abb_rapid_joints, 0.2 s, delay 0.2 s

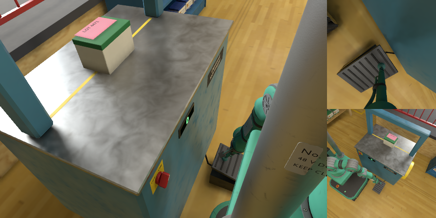R joints -29 89 60 14 97 6 -44, 497 273 168, 23 23 -95, 41 86 31, 40. Torso joints 446. Camera -189 199 1247, 59 35 -73, 43 -90 -8
MoveAbsJ [-28.8,89.0,59.5,14.2,97.1,6.2,-44.0], vmax, fine, tool0;
g_MoveTo 40.0;
Set_torso [446.0];

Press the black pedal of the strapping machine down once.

MoveAbsJ [-30.0,103.9,42.3,16.0,95.6,5.7,-41.0], vmax, fine, tool0;
